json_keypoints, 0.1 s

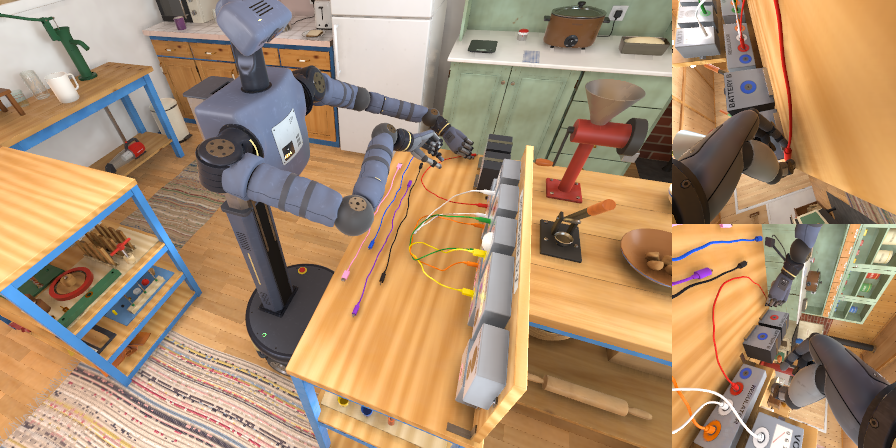R 515 216 1054, 82 0 -57, 0 100 0, 12, tips 16 28 124, 15 66 125, 7 44 74, -10 40 66, -22 39 59. L 599 571 870, 76 30 -57, -39 92 -3, 11, tips 13 -28 124, 15 -65 126, 6 -44 74, -10 -40 66, -21 -39 60. Base. Camera 603 -727 1691, -32 64 -70, 92 38 -7
{"right": {"points": [416.9, 216.7, 1122.5, 515.3, 200.3, 1053.7, 515.2, 232.6, 1053.6], "thumb": [15.5, 27.7, 124.2], "index": [14.8, 66.1, 125.0], "middle": [6.5, 43.9, 73.9], "ring": [-9.6, 40.3, 65.6], "little": [-21.6, 38.7, 59.1]}, "left": {"points": [507.2, 534.6, 938.5, 593.0, 585.0, 869.7, 605.0, 556.5, 870.7], "thumb": [13.0, -28.5, 124.4], "index": [14.8, -65.3, 125.9], "middle": [6.5, -43.6, 74.0], "ring": [-9.8, -39.8, 66.4], "little": [-21.0, -38.8, 59.6]}, "base": [0.0, 0.0, 0.000]}

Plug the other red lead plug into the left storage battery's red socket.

{"right": {"points": [417.5, 217.0, 1122.7, 515.8, 200.8, 1053.9, 515.8, 232.8, 1053.7], "thumb": [16.0, 28.2, 123.8], "index": [15.1, 65.2, 125.2], "middle": [6.5, 44.0, 74.2], "ring": [-9.6, 39.6, 65.1], "little": [-21.3, 38.8, 59.0]}, "left": {"points": [507.5, 535.0, 938.6, 594.6, 581.4, 869.5, 603.4, 560.5, 870.3], "thumb": [15.0, -33.2, 124.3], "index": [15.8, -58.3, 125.9], "middle": [5.7, -43.7, 74.2], "ring": [-10.0, -40.3, 66.5], "little": [-20.7, -38.7, 59.7]}}
